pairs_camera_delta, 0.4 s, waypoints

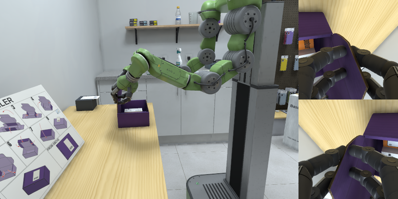R -172 -82 1255, -45 84 -31, 89 43 -11, 0, tips 18 -7 146, 18 8 146, -18 7 146, -18 -8 146. L -151 -4 958, -50 59 63, -86 -29 -41, 0, tips 18 5 145, 18 -10 146, -18 -9 146, -18 6 146. Base. Camera 404, -4 -96 -26

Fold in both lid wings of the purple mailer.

R: position x=+12 y=-1 z=-1 rotation rx=+0.2 ry=+15.1 rz=+4.2 grip=+1 thumb thumb_x=+0 thumb_y=+12 thumb_z=-6 index index_x=+0 index_y=-19 index_z=-10 middle middle_x=+0 middle_y=-19 middle_z=-10 ring ring_x=+0 ring_y=+18 ring_z=-10 | L: position x=+12 y=-1 z=+2 rotation rx=-0.3 ry=-15.1 rz=-3.8 thumb thumb_x=+0 thumb_y=-12 thumb_z=-6 index index_x=+0 index_y=+19 index_z=-9 middle middle_x=+0 middle_y=+18 middle_z=-9 ring ring_x=+0 ring_y=-17 ring_z=-10 | base forward=+0 left=+0 turn_left=+0.0
